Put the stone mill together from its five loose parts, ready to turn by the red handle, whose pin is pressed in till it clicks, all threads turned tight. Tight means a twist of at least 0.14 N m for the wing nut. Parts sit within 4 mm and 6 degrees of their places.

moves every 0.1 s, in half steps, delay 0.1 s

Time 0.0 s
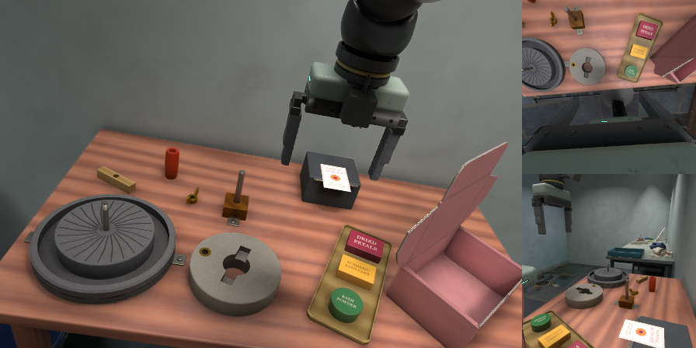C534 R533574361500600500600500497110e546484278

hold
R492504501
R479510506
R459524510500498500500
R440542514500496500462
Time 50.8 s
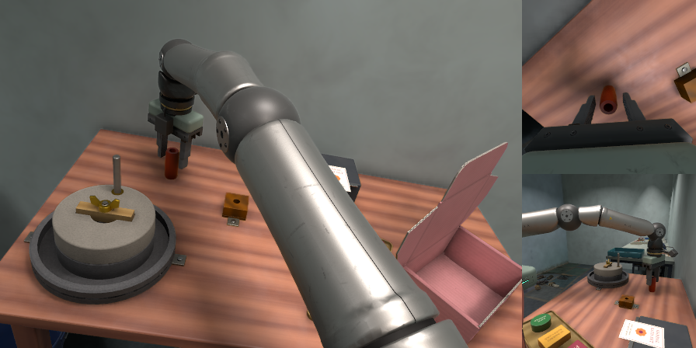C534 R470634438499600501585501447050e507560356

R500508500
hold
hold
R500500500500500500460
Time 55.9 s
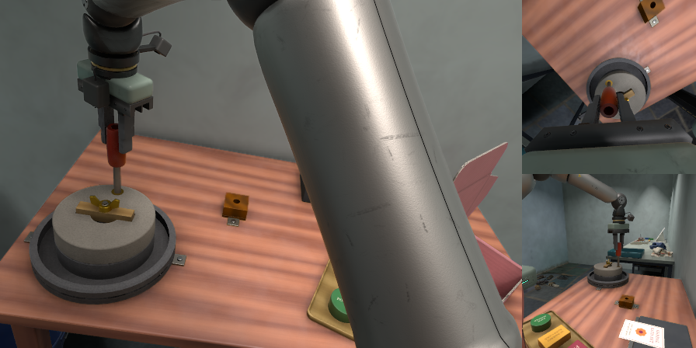C534 R454599392500600500585500447030e504511323

R500548500
R500546500
R500538500
R500524500
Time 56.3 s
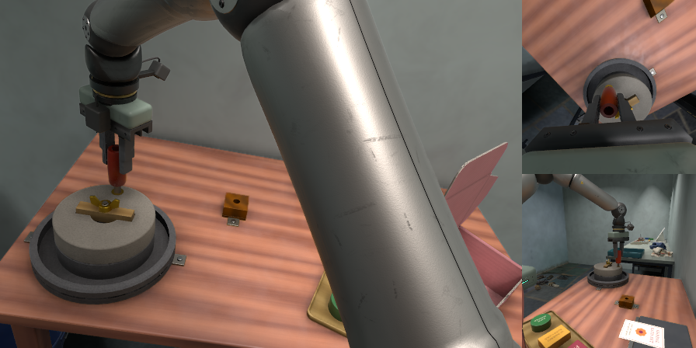C534 R454610392500600500585500447030e502515325

R500514498
R500510500
hold
hold
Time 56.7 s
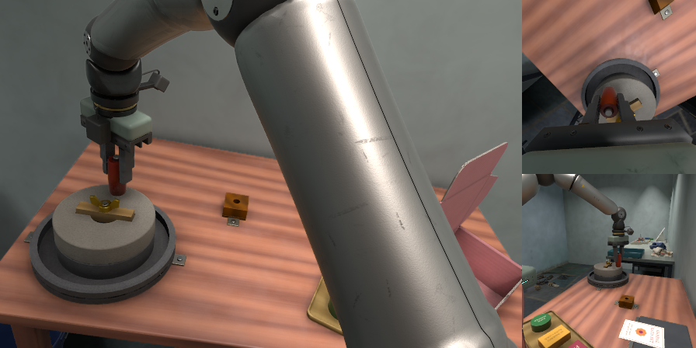C534 R454614392500600501585500447030e501516326

hold
hold
R500502500500500500516
hold
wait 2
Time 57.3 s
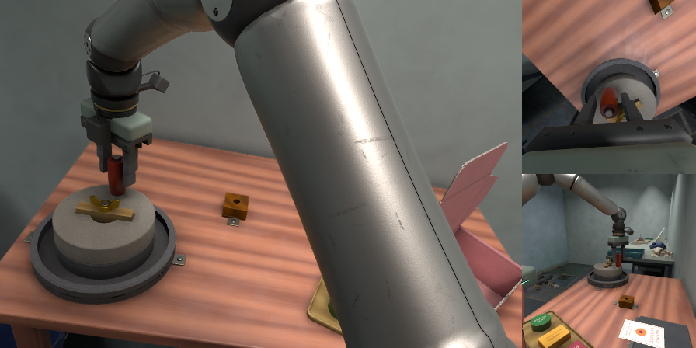C534 R454614392500600501585500447046e501516326

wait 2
R500484500
R500466500
R500446500
R500430500500500500540
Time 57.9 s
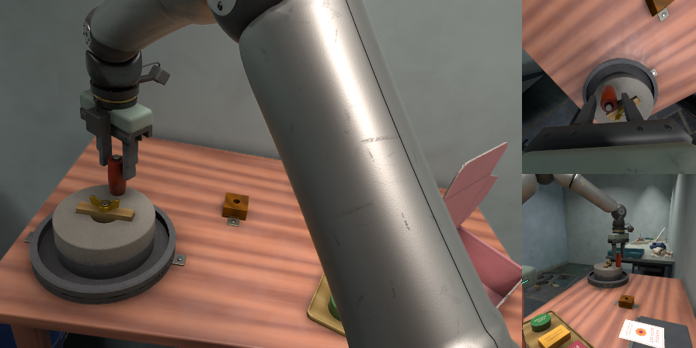C534 R454609392500600500585500447046e502515325

R500418500500500500540
R500418500500500500540
R500434500500500498524
R500454500
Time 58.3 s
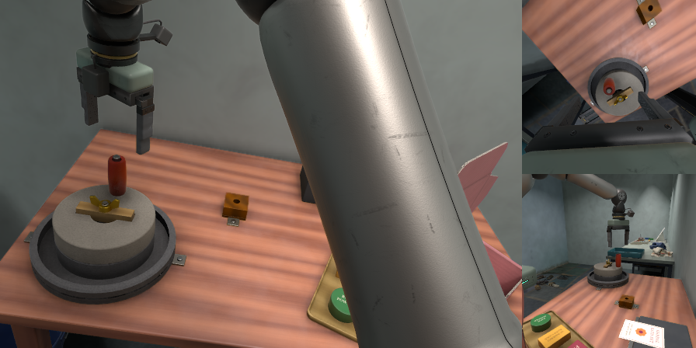C534 R454592392500600501585501447110e505510322

R500478500
hold
hold
hold
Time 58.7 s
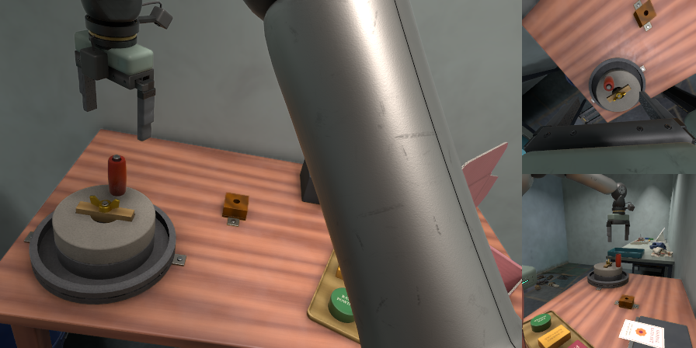C534 R454588392501600501585500447110e506509321

hold
hold
hold
hold
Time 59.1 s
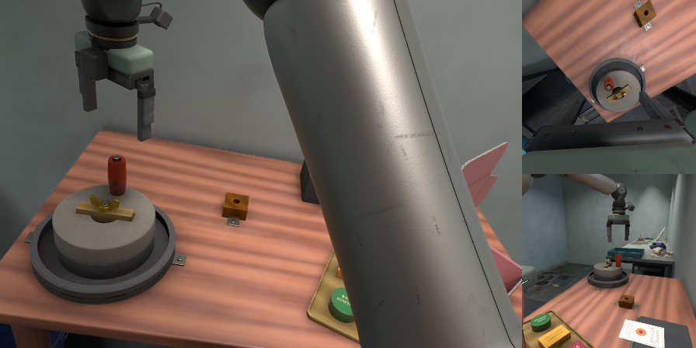C534 R454588392501600501585500447110e505509321

hold
hold
hold
hold
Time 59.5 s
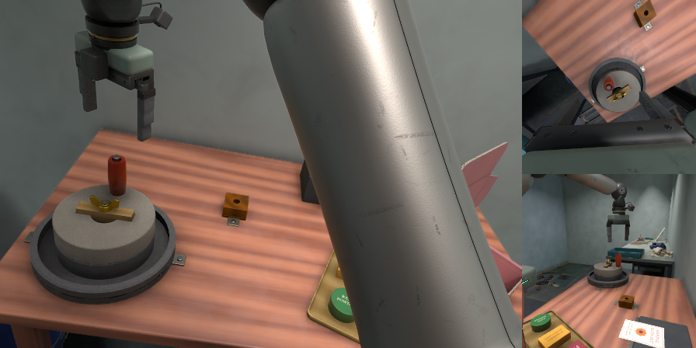C534 R454588392501600501585500447110e505509321

done
